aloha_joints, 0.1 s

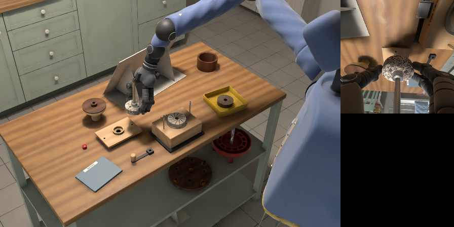R joints 111 37 -115 105 -49 11 5, 823 -63 990, 18 39 -90, -92 39 -1, 70, tips 0 -46 176, 15 46 178, -15 47 178. Torso joints 661. Camera 24 1093 2122, 36 -67 -64, -87 -49 1
[1.935, 0.638, -2.000, 1.831, -0.850, 0.193, 0.082, 0.46, 0.000, -0.046, 0.176, 0.015, 0.046, 0.178, -0.015, 0.047, 0.178, 0.661]

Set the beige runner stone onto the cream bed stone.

[1.985, 0.735, -2.002, 1.948, -0.880, 0.196, 0.094, 0.36, 0.000, -0.020, 0.170, 0.015, 0.026, 0.175, -0.015, 0.026, 0.175, 0.660]
